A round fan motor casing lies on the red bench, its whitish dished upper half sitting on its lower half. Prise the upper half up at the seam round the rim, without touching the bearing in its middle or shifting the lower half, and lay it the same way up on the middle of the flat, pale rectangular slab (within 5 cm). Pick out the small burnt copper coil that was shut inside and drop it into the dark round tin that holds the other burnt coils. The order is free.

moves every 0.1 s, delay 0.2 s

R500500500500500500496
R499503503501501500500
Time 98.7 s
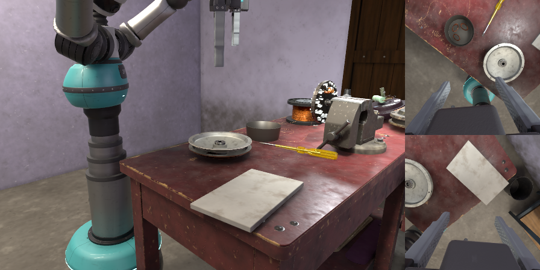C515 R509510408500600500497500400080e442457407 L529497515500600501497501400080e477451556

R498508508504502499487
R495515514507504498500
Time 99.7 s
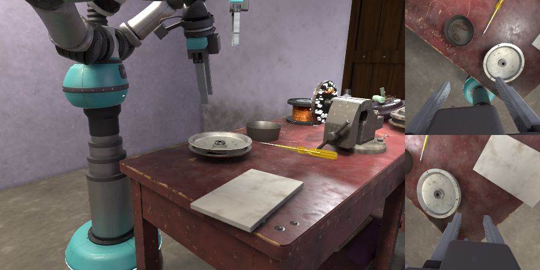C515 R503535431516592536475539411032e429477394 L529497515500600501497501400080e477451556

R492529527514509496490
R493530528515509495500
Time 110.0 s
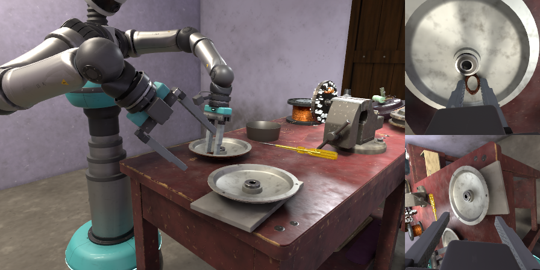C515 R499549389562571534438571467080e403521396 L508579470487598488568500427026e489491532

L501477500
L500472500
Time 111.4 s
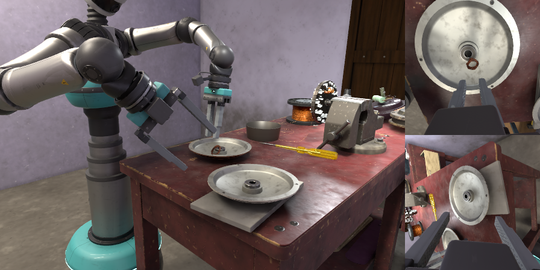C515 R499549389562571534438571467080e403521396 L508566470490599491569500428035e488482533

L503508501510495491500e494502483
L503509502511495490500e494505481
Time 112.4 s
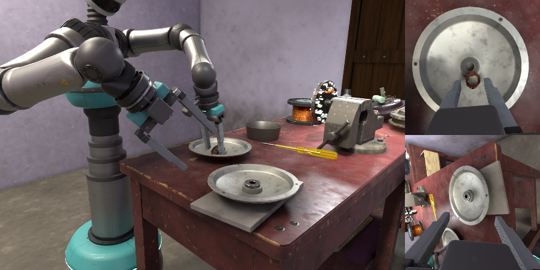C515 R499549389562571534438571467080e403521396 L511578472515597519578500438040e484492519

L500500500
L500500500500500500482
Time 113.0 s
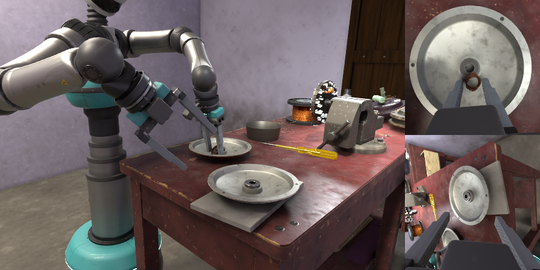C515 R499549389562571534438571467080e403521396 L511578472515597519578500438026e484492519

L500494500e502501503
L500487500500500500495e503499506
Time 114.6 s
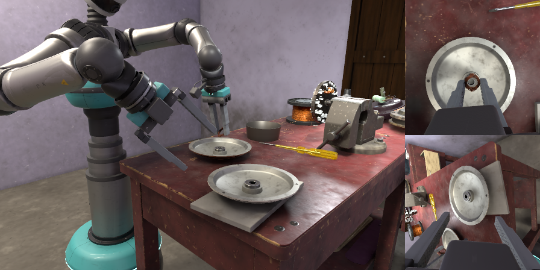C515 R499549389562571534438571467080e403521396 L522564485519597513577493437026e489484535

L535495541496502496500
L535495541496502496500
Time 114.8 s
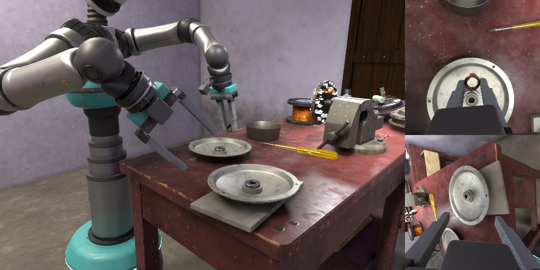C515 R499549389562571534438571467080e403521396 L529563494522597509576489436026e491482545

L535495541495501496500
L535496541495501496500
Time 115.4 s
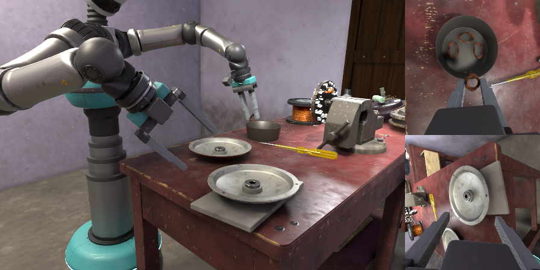C515 R499549389562571534438571467080e403521396 L550561519530595498573476436026e490484569

L517514521
L509515510499500498500
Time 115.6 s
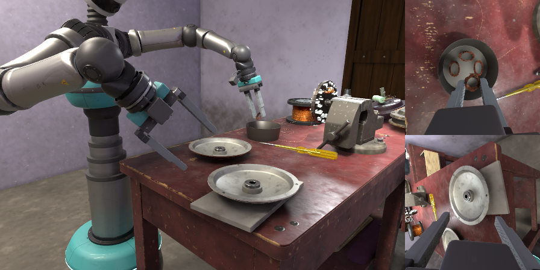C515 R499549389562571534438571467080e403521396 L556563526532595495571472436026e489487573

L503510502
hold
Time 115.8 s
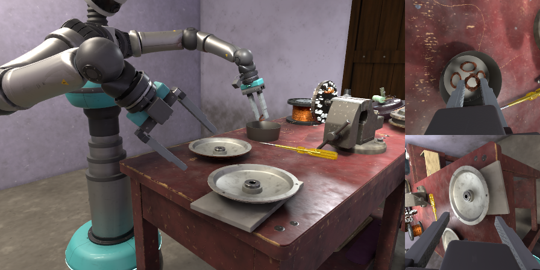C515 R499549389562571534438571467080e403521396 L559567529534594494571470436026e489490574

hold
hold
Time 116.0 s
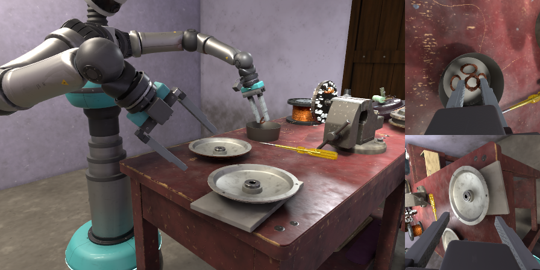C515 R499549389562571534438571467080e403521396 L559567529534594494571470436026e489490574

L500508500
L500516500e502504495
L500518500e502505495
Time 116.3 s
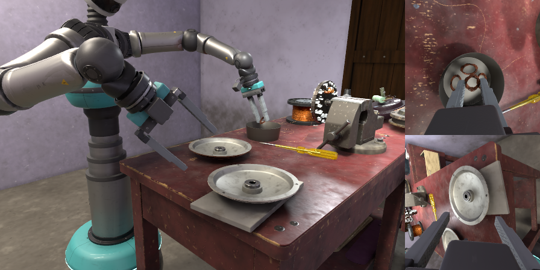C515 R499549389562571534438571467080e403521396 L559568529534594494571470436026e489491574

L500514499500500500514e501507497
L499509500
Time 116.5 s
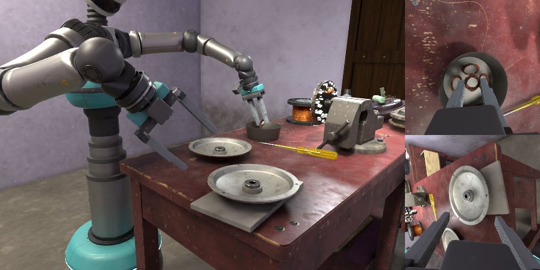C515 R499549389562571534438571467080e403521396 L559571529534594494571471436026e489492573

L500503500
hold
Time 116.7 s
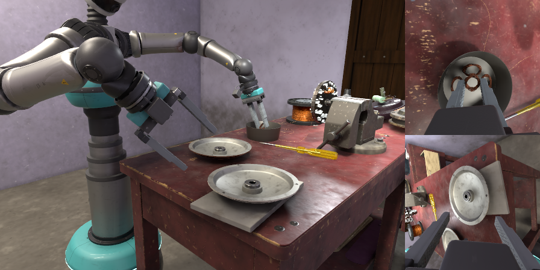C515 R499549389562571534438571467080e403521396 L558574529534594494571471436030e490493572

L500498500500500500503
L500492500
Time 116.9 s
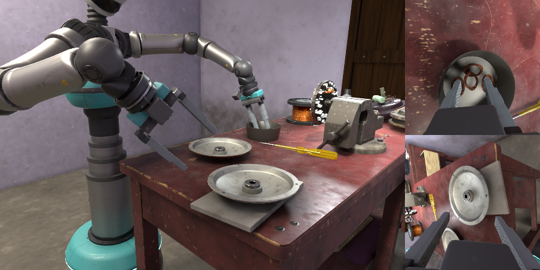C515 R499549389562571534438571467080e403521396 L559575529534594494571471436040e490493572

L500482500500500500511
L499470500
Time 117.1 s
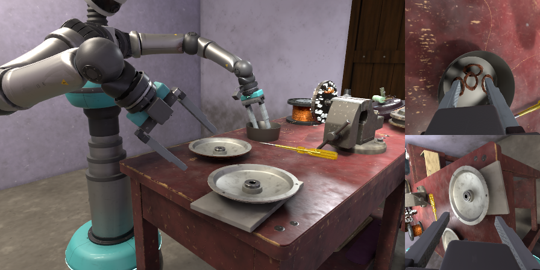C515 R499549389562571534438571467080e403521396 L558574529534594494571471436043e490493573

L497461500500500501521
L495457501
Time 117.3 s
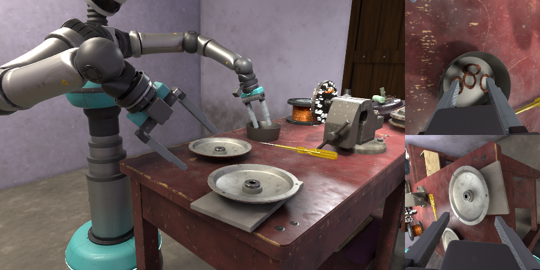C515 R499549389562571534438571467080e403521396 L558569529534594494571471436054e489489574

L494459501500500500517
L495470502
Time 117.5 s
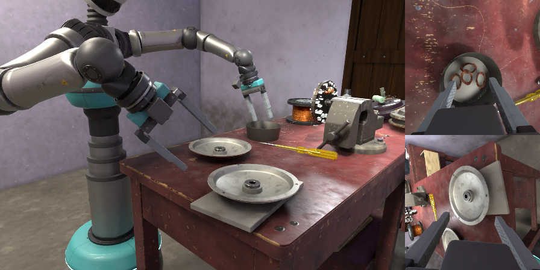C515 R499549389562571534438571467080e403521396 L558560529533594494571471436067e488484575

L496480501
L498491500
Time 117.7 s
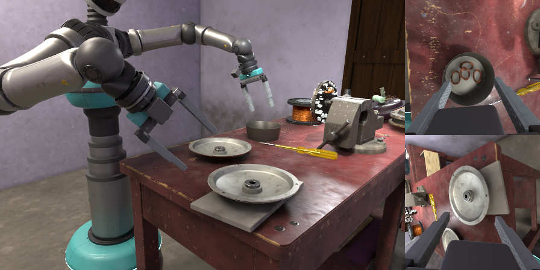C515 R499549389562571534438571467080e403521396 L557551529534594494571471436080e486480577

L500497500
hold
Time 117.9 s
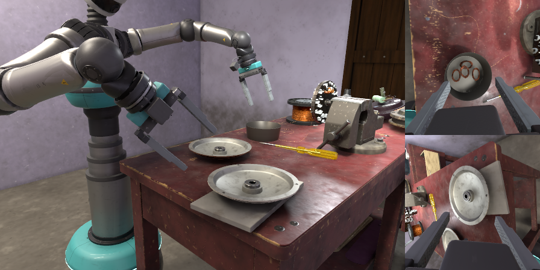C515 R499549389562571534438571467080e403521396 L556548530534594494571471436080e486479577

hold
hold
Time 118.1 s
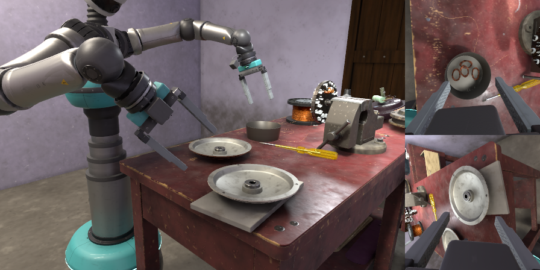C515 R499549389562571534438571467080e403521396 L556548530534594494571471436080e486479577

hold
hold
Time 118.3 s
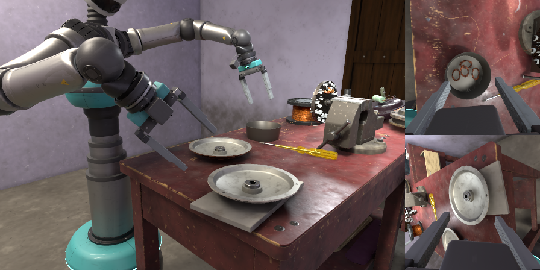C515 R499549389562571534438571467080e403521396 L556548530534594494571471436080e486479577

hold
hold
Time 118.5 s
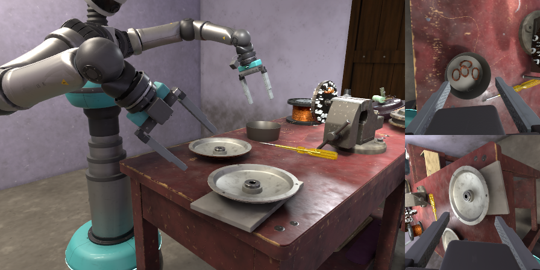C515 R499549389562571534438571467080e403521396 L556548530534594494571471436080e486479577

hold
hold
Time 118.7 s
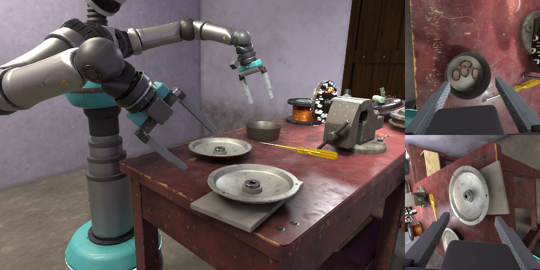C515 R499549389562571534438571467080e403521396 L556548530534594494571471436080e486479577

done
